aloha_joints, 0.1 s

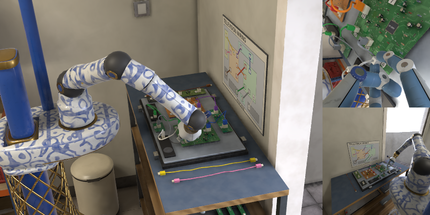R joints 59 57 29 86 14 69 47, 474 -161 76, 4 72 -69, -3 -69 -72, 19, tips 0 28 103, 11 2 149, -12 3 150. Torso joints 590. Base. Camera 105 -1632 1053, 16 86 -49, 97 -22 -6
[1.029, 1.003, 0.497, 1.500, 0.249, 1.205, 0.825, 0.13, 0.000, 0.028, 0.103, 0.011, 0.002, 0.149, -0.012, 0.003, 0.150, 0.590, 0.000, 0.000, 0.000]

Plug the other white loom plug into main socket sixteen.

[1.025, 1.009, 0.495, 1.497, 0.248, 1.201, 0.825, 0.03, 0.000, 0.028, 0.103, 0.002, 0.002, 0.146, -0.002, 0.002, 0.146, 0.590, 0.000, 0.000, 0.000]
